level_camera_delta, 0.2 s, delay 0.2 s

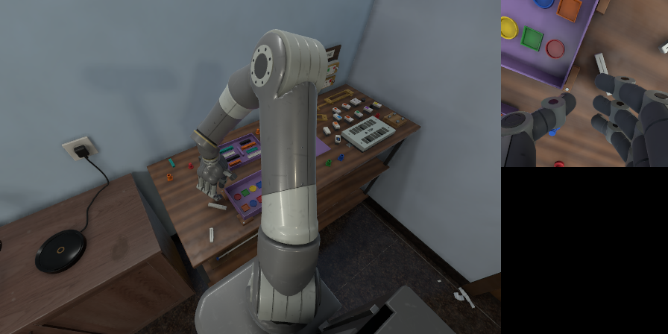R -133 757 528, 1 100 1, -59 1 -81, 21, tips 0 -23 176, 30 21 178, 0 21 178, -30 21 178. Base. Camera 843, 0 76 65, 100 0 0

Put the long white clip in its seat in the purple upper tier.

R494520463499460501501t500500500i500500500m500500500r500500500 B500500500
